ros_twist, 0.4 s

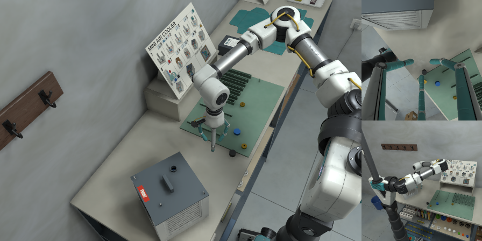R 433 -128 208, 1 1 -100, 43 -90 0, 52, tips 0 -33 200, 28 16 200, -28 16 199. Base. Camera 146 506 1217, 36 -52 -78, -87 -49 -7

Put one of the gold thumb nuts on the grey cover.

twist: {linear: {x: -0.119, y: -0.231, z: -0.074}, angular: {x: 0.00, y: 0.01, z: 0.89}}
gripper: {position: 0.052}
thumb: {thumb_x: 0.000, thumb_y: 0.000, thumb_z: 0.000}
index: {index_x: 0.000, index_y: 0.000, index_z: 0.000}
middle: {middle_x: 0.000, middle_y: 0.000, middle_z: 0.000}
cmd_vel: {linear: {x: 0.000, y: 0.000}, angular: {z: 0.000}}
